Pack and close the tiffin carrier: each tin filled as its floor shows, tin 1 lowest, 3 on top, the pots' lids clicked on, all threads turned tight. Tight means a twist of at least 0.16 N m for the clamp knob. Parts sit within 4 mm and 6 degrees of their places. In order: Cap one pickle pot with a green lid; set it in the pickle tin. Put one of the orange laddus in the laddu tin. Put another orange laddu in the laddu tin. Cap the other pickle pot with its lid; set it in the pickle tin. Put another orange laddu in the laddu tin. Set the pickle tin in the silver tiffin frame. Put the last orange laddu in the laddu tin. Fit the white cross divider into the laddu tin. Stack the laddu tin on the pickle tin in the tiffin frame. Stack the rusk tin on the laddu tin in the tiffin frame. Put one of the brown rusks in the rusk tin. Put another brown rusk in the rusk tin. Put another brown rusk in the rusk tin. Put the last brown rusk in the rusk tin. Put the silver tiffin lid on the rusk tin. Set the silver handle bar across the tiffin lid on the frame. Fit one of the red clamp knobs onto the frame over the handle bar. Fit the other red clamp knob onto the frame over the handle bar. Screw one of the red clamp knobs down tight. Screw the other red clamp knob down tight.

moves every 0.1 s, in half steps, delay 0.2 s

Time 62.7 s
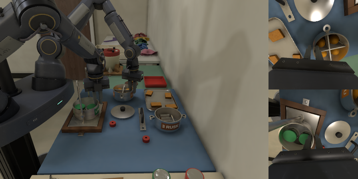C527 R456604426500600500594500535014e437499366 L497610467500600500408500539010e453489488

hold
hold
hold
R497488499 L497490499
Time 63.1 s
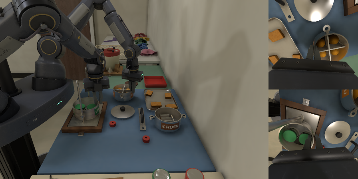C527 R456604426500600500594500535014e437499366 L496610466500600500408500539003e453489488

R497478499 L497480499
R499466496499502498500 L497464499
R499460492500508500500 L497450497
R504456486500516500500 L494430494
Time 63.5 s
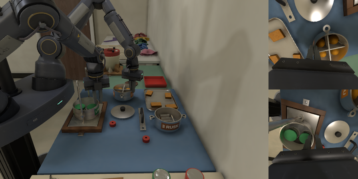C527 R456602426500600500594500535014e435497365 L496607466501600499408501539003e451487488

R507456477500524500500 L487416487
R512458467500536500500 L480400477500498500500
R517462455500548500500 L473388469
R522466445502558499500 L469382464501496502500
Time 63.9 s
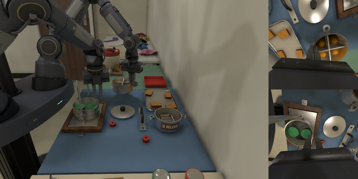C527 R458591421500600500599500517014e431491360 L494589464501600499408501539003e440478488

R524466438502566499500 L467378462
R527466434500570500500 L466378460500498500500
R528466436500570500500 L466386459500498500500
R526468437500570500500 L459408452501496502500
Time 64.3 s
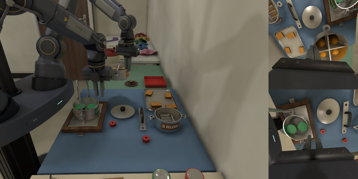C527 R462585411500600501597500477014e425485353 L489567457501600499407501537003e424469486

R527466434500570500500 L451430440
R527466434500570500500e477486476 L437458424500498500500
R526466437500568500500e479488480 L428480414500496500500
R525470440500566500500e480488483 L426492413
